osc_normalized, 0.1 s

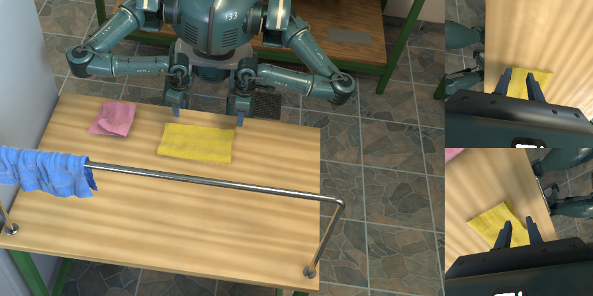R 296 -78 875, 0 0 -100, -96 28 0, 30. L 313 134 887, 10 0 -99, 99 -1 10, 33. Base. Camera 1474 107 2210, -61 -1 -79, -11 99 7

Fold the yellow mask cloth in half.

[0.020, 0.047, 0.011, -0.001, 0.002, -0.094, 0.45, 0.054, 0.071, 0.032, 0.000, -0.032, -0.001, 0.36, 0.000, 0.000, 0.000]
